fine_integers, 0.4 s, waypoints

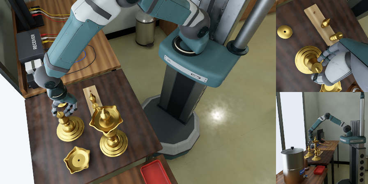R 600 -256 164, 58 -15 -80, -77 20 -60, 33, tips 15 23 124, 22 71 126, 4 70 125. Base. Camera 670 217 855, -43 -35 -83, -64 77 1
59954,-25608,16444,-16228,21068,-7061,3278,1452,2269,12428,2174,7077,12572,399,7017,12513,0,0,0

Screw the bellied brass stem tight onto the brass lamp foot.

60085,-26231,16453,-21800,13320,-4463,3310,1462,2248,12429,2073,7088,12573,399,7117,12513,-6,0,-2
